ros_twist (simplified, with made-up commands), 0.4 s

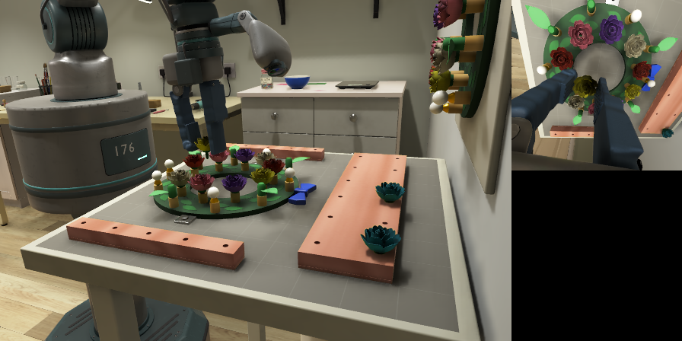R 560 -149 875, 9 1 -100, 99 4 9, 33. Camera 942 -617 1024, -52 80 -31, 84 53 -5

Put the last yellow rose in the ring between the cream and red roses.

twist: {linear: {x: -0.080, y: -0.053, z: -0.034}, angular: {x: 0.00, y: 0.00, z: 0.46}}
gripper: {position: 0.029}
